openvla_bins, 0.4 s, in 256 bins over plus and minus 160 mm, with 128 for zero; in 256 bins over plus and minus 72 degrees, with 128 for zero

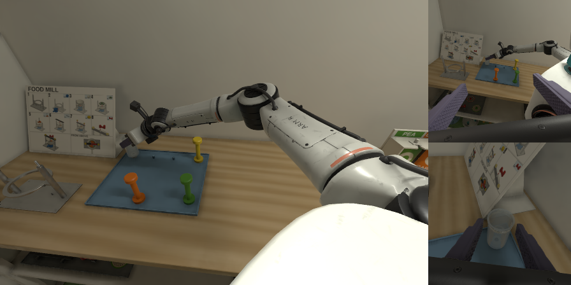R -340 -9 710, -70 23 67, 50 -51 70, 63. L -253 164 -148, 1 -28 96, 97 -24 -8, 128. Base. Head -43 36. Camera 1371, 0 -81 -59

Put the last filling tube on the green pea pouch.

113 139 147 128 128 128 126 128 128 128 128 128 128 255 128 128 128 128 128
